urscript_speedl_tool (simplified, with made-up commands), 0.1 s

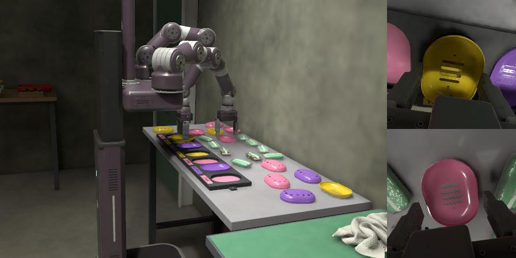R 184 479 1909, 0 100 0, 92 0 38, 93. L -41 477 1838, 0 100 -1, 32 -1 -95, 84. Base. Camera 520, 1 23 97, 100 -3 0

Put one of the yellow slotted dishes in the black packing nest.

right: speedl(in_tool([0.001, 0.001, 0.043, 0.00, 0.00, 0.00]), a=5)
right: rq_move(3)
left: speedl(in_tool([0.006, -0.004, 0.043, 0.00, 0.00, 0.00]), a=5)
left: rq_move(38)
set_base([0.000, 0.000, 0.00])
